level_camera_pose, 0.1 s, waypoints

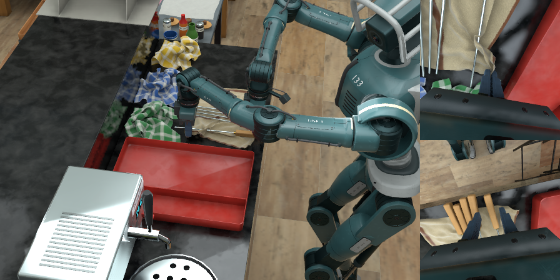R 162 1308 1521, -1 100 0, -15 0 -99, 41. L -54 1326 1505, -1 100 -1, -9 -1 -100, 2. Base. Camera 1359, 1 67 74, 100 -1 0
R541827630499600500485500401041 L487832626499600499491499400002 B500500500

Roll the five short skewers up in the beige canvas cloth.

R540827635499600500485500401066 L487832627498600499491499400003
